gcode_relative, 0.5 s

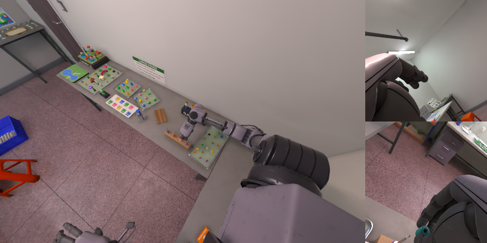R 353 -350 190, 0 0 -100, 14 99 1, 7, tips 15 36 124, 21 59 125, 5 56 125, -12 43 56, -28 40 51. L 443 257 384, 75 26 -61, -59 -17 -79, 96, tips 15 12 123, 26 -105 124, 5 -106 125, -16 -106 122, -40 -102 103. Base. Camera 197 -56 983, 28 -42 -87, -83 -55 0

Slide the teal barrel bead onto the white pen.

T1 G91 G1 X50.6 Y4.1 Z-4.6 A-0.3 B-0.1 C11.3 S0.0
